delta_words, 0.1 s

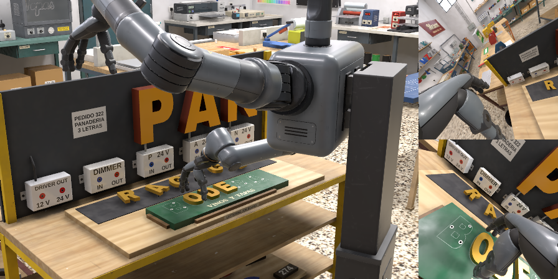R -52 719 1667, 0 100 0, -68 0 73, 77, tips 17 0 124, 28 94 125, 6 95 125, -13 42 58. L -289 252 1368, 0 100 0, 88 0 -48, 96, tips 17 13 122, 29 -106 123, 6 -107 125, -18 -107 121. Camera 793, 0 31 95, 100 1 0

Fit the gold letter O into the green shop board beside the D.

R right 18 up 4 near 21 tipaway 2 tipright 2 open 15t500491500i501507500m500507500r500498507 L right 0
